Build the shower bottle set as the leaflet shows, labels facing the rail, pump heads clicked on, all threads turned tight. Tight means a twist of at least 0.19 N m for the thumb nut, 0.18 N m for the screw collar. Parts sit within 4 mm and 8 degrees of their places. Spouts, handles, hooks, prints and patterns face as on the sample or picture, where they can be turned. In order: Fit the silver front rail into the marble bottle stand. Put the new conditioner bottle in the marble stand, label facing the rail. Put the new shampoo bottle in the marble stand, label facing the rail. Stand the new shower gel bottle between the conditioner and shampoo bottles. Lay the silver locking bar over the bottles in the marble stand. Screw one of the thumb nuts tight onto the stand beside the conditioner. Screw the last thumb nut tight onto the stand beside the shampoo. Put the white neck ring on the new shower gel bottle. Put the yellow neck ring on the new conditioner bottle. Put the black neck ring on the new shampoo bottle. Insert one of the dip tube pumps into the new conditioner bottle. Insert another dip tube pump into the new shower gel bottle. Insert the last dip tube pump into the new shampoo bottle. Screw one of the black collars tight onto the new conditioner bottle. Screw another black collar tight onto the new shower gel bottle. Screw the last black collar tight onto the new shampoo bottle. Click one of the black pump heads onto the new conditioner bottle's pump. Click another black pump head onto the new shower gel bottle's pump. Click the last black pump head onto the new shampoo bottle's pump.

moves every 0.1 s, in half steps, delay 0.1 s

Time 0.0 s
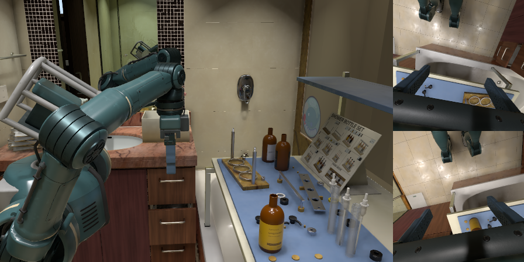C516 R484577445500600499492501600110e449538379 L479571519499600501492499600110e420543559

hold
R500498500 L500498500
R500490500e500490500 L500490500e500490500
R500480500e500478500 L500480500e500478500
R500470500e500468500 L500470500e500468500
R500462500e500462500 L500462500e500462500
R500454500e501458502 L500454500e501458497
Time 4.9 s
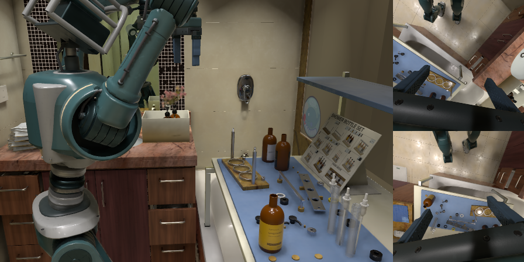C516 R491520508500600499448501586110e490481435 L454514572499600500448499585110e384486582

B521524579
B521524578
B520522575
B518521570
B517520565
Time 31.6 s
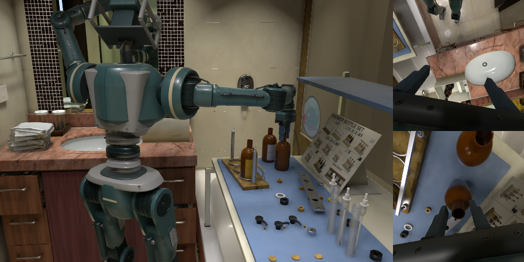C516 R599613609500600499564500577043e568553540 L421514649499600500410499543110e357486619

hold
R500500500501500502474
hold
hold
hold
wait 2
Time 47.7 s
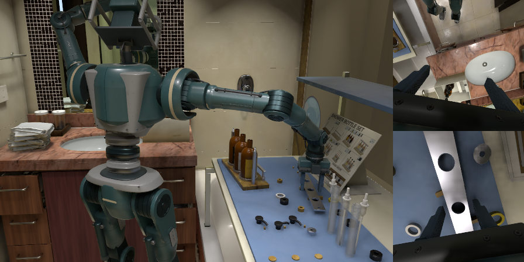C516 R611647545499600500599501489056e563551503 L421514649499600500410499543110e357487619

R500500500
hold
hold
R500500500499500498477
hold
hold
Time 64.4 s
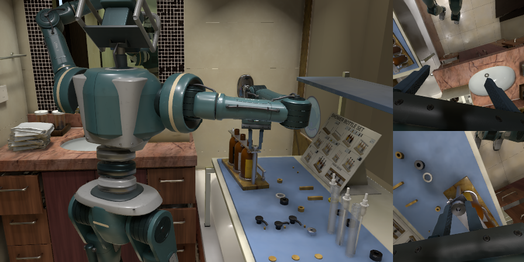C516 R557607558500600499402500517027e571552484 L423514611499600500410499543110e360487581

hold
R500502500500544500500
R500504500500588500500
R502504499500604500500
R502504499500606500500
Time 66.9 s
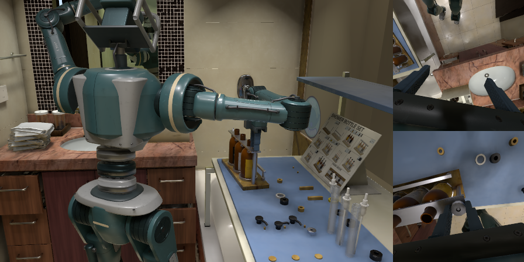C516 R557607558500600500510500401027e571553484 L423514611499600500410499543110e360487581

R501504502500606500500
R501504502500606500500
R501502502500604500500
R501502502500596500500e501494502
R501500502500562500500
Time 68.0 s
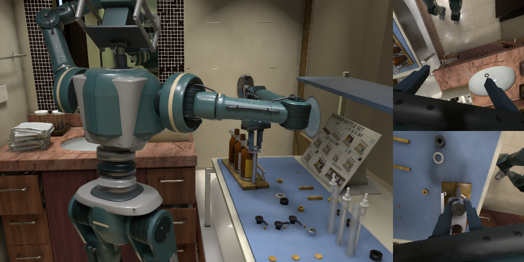C516 R557607559500600499412500452029e571553484 L423514611499600500410499543110e360487581

hold
R499500498500476500500
R499500498500436500500
R500500500500410500500
R500500500500402500500
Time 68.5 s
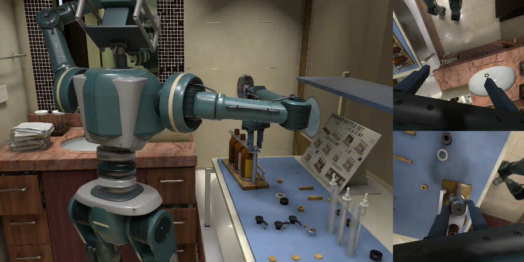C516 R557607559500600500425500434037e571553484 L423514611499600500410499543110e360487581

R500502500500400500500
R499500498500398500500
R500500500500398500500
R500500500500400500500
R500500500500400500500
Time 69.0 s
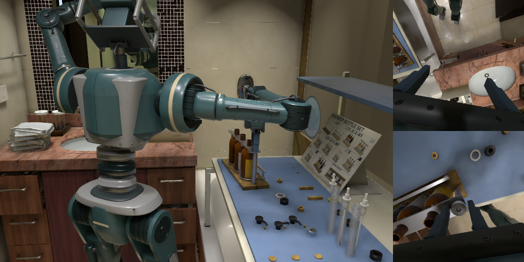C516 R557607558500600500511500401037e571554484 L423514611499600500410499543110e360487581

R500500500500400500500
R500500500500400500500e501494497
R500500500500400500500
R500500500500398500500
R500500500500400500500
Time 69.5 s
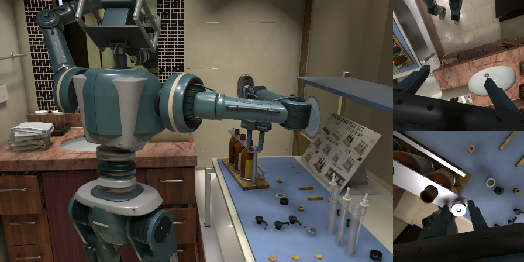C516 R557607559500600500587500452037e571553484 L423514611499600500410499543110e360487581

R500500500500400500500
R500500500500400500500
R500500500500400500500
R500500500500398500500
R500500500500398500500e501490502
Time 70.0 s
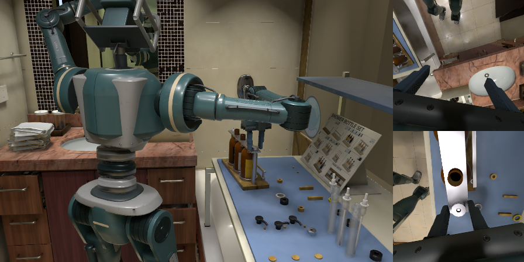C516 R557607559499600500590500543037e571554484 L423514611499600500410499543110e360487581

R500500500500400500500
R500500500500400500500
R500500500500400500500
R500500500500400500500
R500500500500400500500
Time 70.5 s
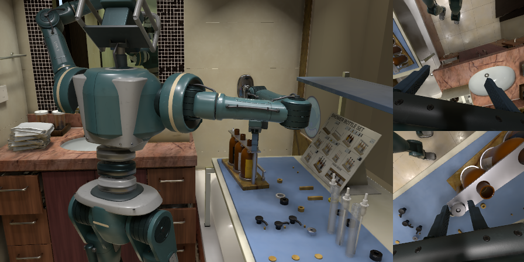C516 R557607559499600500516500599037e571553484 L423514611499600500410499543110e360487581

R500500500500400500500
R500500500500400500500
R500500500500400500500
R500500500500400500500
R500500500500400500500
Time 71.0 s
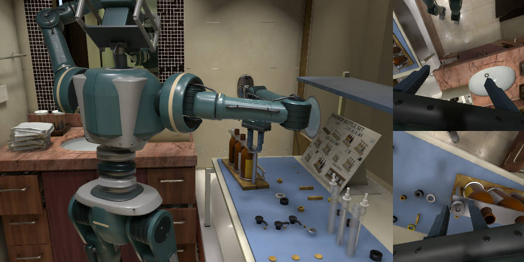C516 R557607559499600500429500570037e571553484 L423514611499600500410499543110e360487581

R500500500500400500500
R500500500500422500500
R500500500499462498500
hold
R500500500500500500500
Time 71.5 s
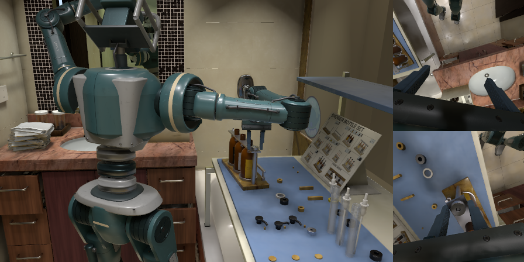C516 R557607559500600500400500504037e571554484 L423514611499600500410499543110e360487581

hold
hold
R500500500500500500482
Re501490502
hold
hold
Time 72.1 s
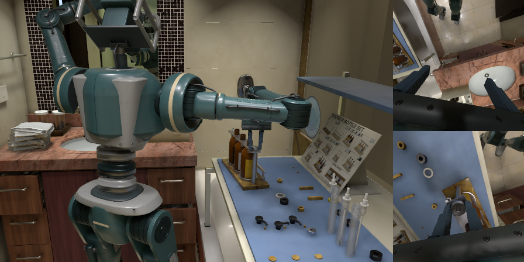C516 R557607559500600500400500503027e571553484 L423514611499600500410499543110e360487581

R500502500500524500500
R500504500500564500500
R500504500500592500500
R500504500500600500500
R499504498500602500500
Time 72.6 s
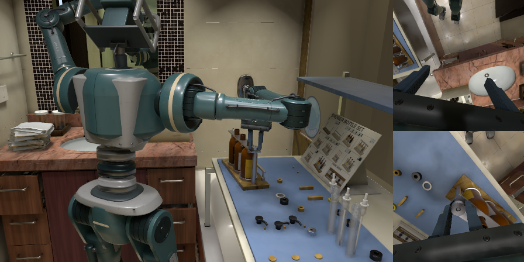C516 R557607559500600499415500552027e571553484 L423514611499600500410499543110e360487581

R499504498500600500500
R499504498500600500500
R499504498500600500500
R499504498500602500500
R500504500500602500500
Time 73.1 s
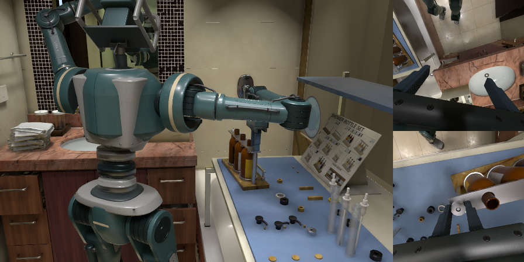C516 R557607558500600500493500600027e571553484 L423514611499600500410499543110e360487581

R500504500500602500500
R500506500500600500500e501492497
R500506500500600500500
R500506500500600500500
R500506500500602500500
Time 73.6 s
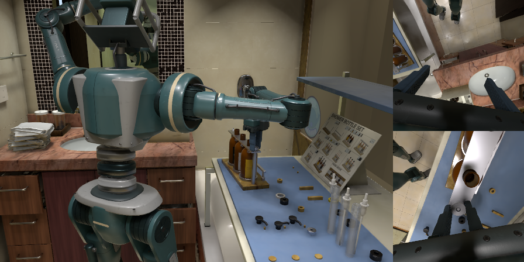C516 R557607558499600500577501564027e571552484 L423514611499600500410499543110e360487581

R500506500500602500500
R500506500500602500500
R500506500500602500500
R500506500500600500500
R500506500500600500500
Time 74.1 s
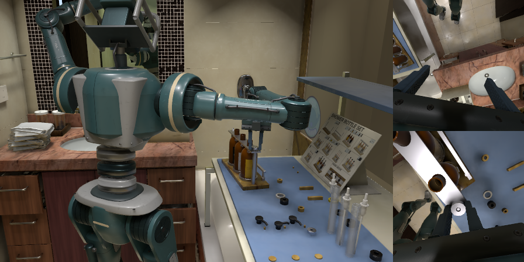C516 R557607558499600500596501473027e571553484 L423514611499600500410499543110e360487581

R500506500500602500500
R500506500500602500500
R500506500500600500500
R500506500500600500500
R500506500500602500500e500496504
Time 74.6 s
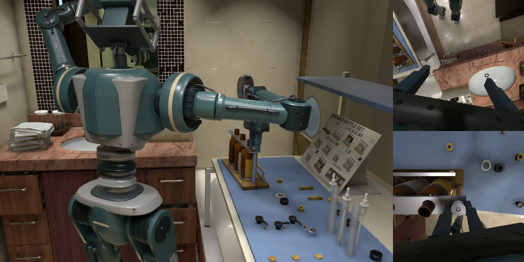C516 R556607558500600500533500406027e571554484 L423514611499600500410499543110e360487581

R500506500500602500500
R500506500500602500500
R500506500500600500500
R500504500500602500500
R500502500500602500500
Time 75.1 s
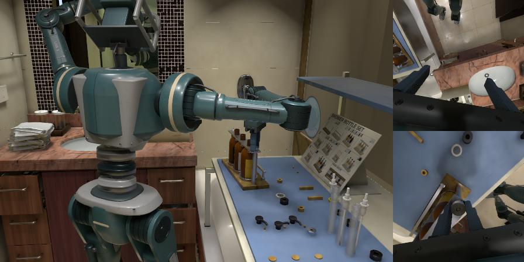C516 R557608558500600500442500418027e571554484 L423514611499600500410499543110e360487581

R500502500500578500500
R500502500500538500500
hold
hold
R500502500500498500510
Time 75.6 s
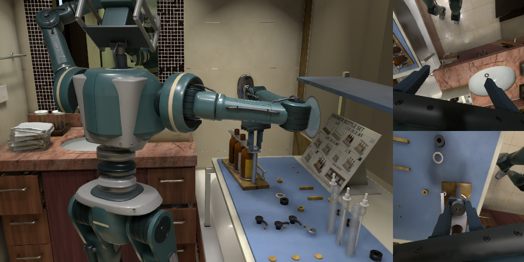C516 R557608559500600500412500453027e571554484 L423514611499600500410499543110e360487581

hold
hold
R500500500500500500500
R500498500500494500500
R500498500500458500500
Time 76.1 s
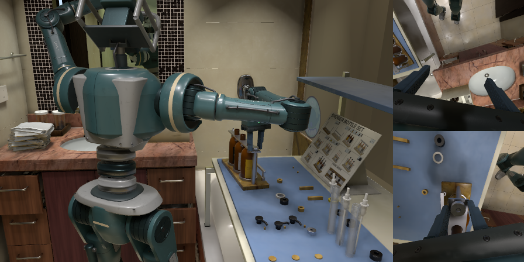C516 R557608558500600500412500452037e571554484 L423514611499600500410499543110e360487581

R500500500500420500500
R500502500500402500500e501494497
R500500500500400500500
R502498499500400500500
R502500499500400500500
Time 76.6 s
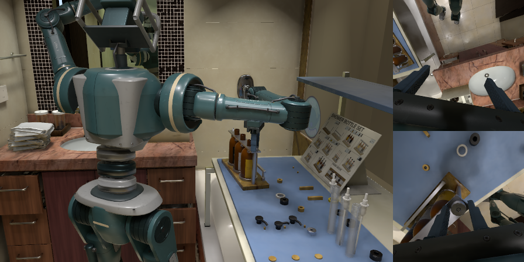C516 R557608558500600500472500404037e571554484 L423514611499600500410499543110e360487581

R500502500500400500500
R500500500500400500500
R500500500500400500500
R500500500500398500500
R500500500500400500500e501494497
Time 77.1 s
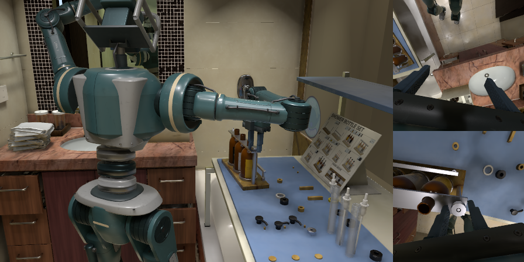C516 R557608558500600500563500422037e571554484 L423514611499600500410499543110e360487581

R500500500500400500500
R500500500500400500500
R500500500500400500500
R500500500500398500500
R500500500500398500500
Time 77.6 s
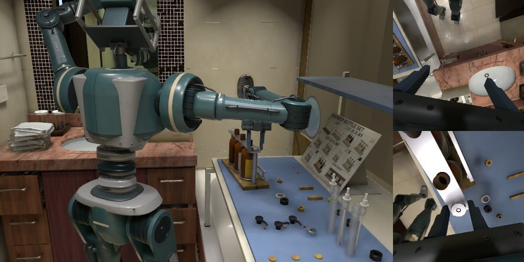C516 R557608558500600500600500507037e571553484 L423514611499600500410499543110e360487581

R500500500500400500500
R500500500500400500500
R500500500500400500500
R500500500500400500500e501490502
R500500500500398500500
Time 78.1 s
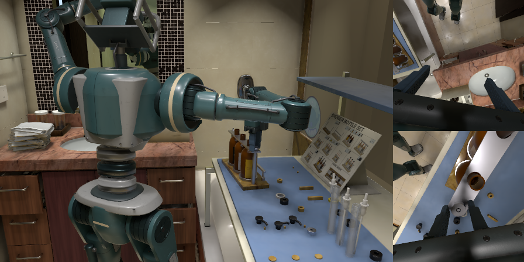C516 R557608558500600500552500585037e571554484 L423514611499600500410499543110e360487581

R500500500500400500500
R499502498500400500500
R500500500500400500500
R500500500500398500500
R500500500500398500500
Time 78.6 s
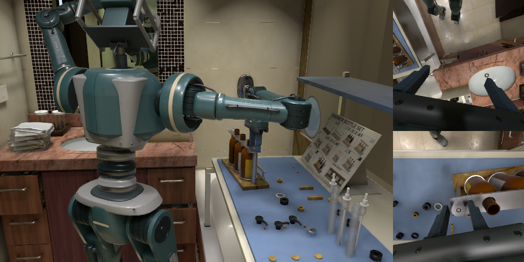C516 R557608558500600500460500592037e571553484 L423514611499600500410499543110e360487581

R500500500500400500500
R500500500500402500500
R500500500500400500500
R500500500500406500500
R500500500500442500500
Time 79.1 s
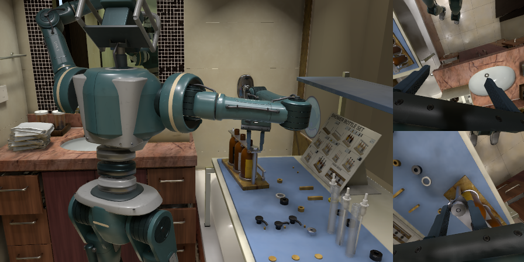C516 R557608558499600500402499520037e571553484 L423514611499600500410499543110e360487581

hold
hold
hold
R500500500500500500482
hold
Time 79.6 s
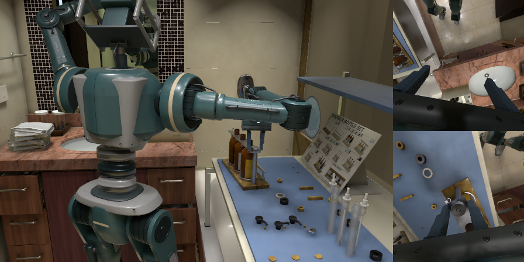C516 R557608558499600500400499504036e571553484 L423514611499600500410499543110e360487581

hold
hold
R500500500500524500500
R500502500500566500500e500494504
R498502501500594500490
